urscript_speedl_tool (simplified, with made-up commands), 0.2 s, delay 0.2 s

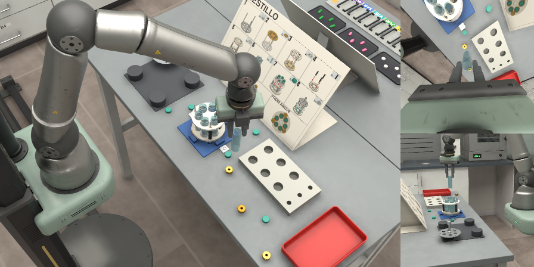R 93 955 698, 1 100 -1, 99 0 12, 25. Base. Camera 2004, 0 81 59, 100 0 0

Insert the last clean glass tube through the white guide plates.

speedl(in_tool([0.221, -0.034, -0.095, 0.00, 0.00, 0.00]), a=5)
rq_move(212)
set_base([0.000, 0.000, 0.00])
